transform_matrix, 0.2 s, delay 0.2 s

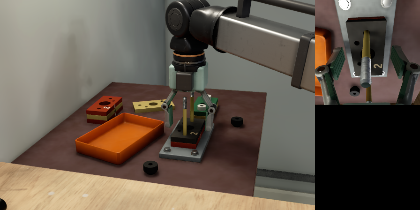R 675 -408 42, 0 0 -100, -100 -2 0, 75. Base. Camera 490 371 399, 29 -89 -36, -95 -30 -3
matrix: 0.015 -1.000 0.000 0.675 -1.000 -0.015 0.003 -0.408 -0.003 0.000 -1.000 0.042; gripper: 0.075
base: 0.000 0.000 0.000

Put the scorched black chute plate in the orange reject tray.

matrix: 0.015 -1.000 0.000 0.675 -1.000 -0.015 0.003 -0.408 -0.003 0.000 -1.000 0.040; gripper: 0.039
